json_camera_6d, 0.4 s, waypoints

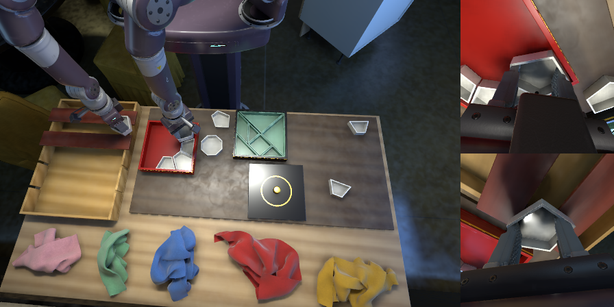R -396 -104 856, 4 34 94, -66 -70 28, 48. L -172 -81 871, 3 34 94, 75 -63 20, 48. Base. Camera 1645, -3 -34 -94
{"right": {"position": [-0.396, -0.104, 0.856], "rotation": [-0.753, 0.626, -0.201, -0.657, -0.700, 0.281], "gripper": 0.048}, "left": {"position": [-0.172, -0.081, 0.871], "rotation": [-0.655, -0.703, 0.276, 0.755, -0.625, 0.199], "gripper": 0.048}, "base": [0.000, 0.000, 0.000]}

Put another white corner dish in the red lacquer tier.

{"right": {"position": [-0.396, -0.105, 0.856], "rotation": [-0.753, 0.626, -0.201, -0.657, -0.700, 0.281], "gripper": 0.054}, "left": {"position": [-0.166, -0.076, 0.886], "rotation": [-0.656, -0.703, 0.276, 0.754, -0.625, 0.201], "gripper": 0.054}, "base": [0.000, 0.000, 0.000]}
